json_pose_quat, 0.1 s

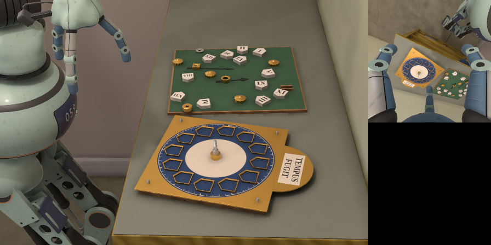R 237 -250 263, 0 0 -100, 0 100 0, 140, tips 0 -78 147, 67 39 147, -67 39 147. Base. Camera 597 -1147 781, -16 80 -57, 99 16 -5
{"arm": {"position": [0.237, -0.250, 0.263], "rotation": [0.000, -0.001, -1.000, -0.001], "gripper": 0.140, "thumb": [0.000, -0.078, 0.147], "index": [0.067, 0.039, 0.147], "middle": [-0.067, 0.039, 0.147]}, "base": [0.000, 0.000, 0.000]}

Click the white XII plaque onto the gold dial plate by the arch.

{"arm": {"position": [0.242, -0.242, 0.258], "rotation": [0.002, -0.013, -1.000, -0.003], "gripper": 0.120, "thumb": [0.000, -0.068, 0.146], "index": [0.058, 0.033, 0.147], "middle": [-0.058, 0.033, 0.147]}}
